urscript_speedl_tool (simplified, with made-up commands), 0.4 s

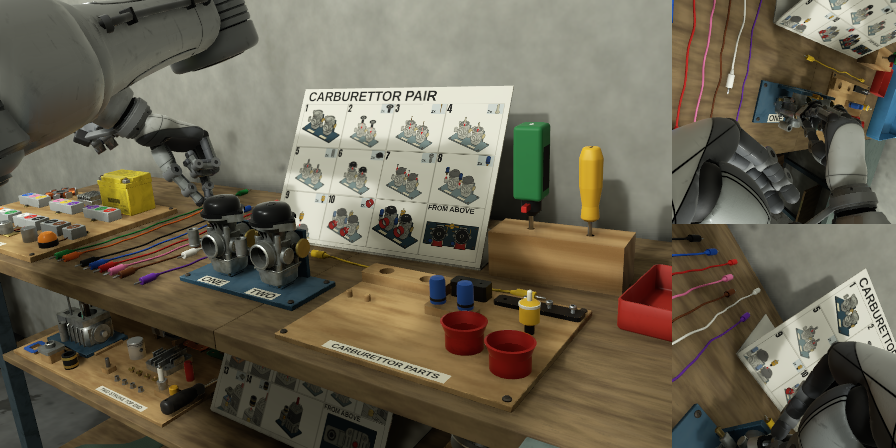R -236 246 1011, 38 90 -19, 59 -7 81, 0, tips 17 39 135, 18 60 136, 7 47 74, -11 44 66. L -414 115 1093, 28 -18 -94, -47 -88 3, 22, tips 15 -31 134, 25 -69 136, 6 -70 135, -11 -70 131. Base. Camera 1204, -2 30 95, 100 8 0

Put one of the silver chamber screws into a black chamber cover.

right: speedl(in_tool([0.001, 0.000, 0.003, 0.00, 0.00, 0.00]), a=5)
right: rq_move(255)
right: set_thumb([0.000, 0.000, 0.000])
right: set_index([0.000, 0.000, 0.000])
right: set_middle([0.000, 0.000, 0.000])
right: set_ring([0.000, 0.000, 0.000])
left: speedl(in_tool([0.000, 0.000, 0.000, 0.00, 0.00, 0.00]), a=5)
left: rq_move(201)
left: set_thumb([0.000, 0.000, 0.000])
left: set_index([0.000, 0.000, 0.000])
left: set_middle([0.000, 0.000, 0.000])
left: set_ring([0.000, 0.000, 0.000])
set_base([0.000, 0.000, 0.000])
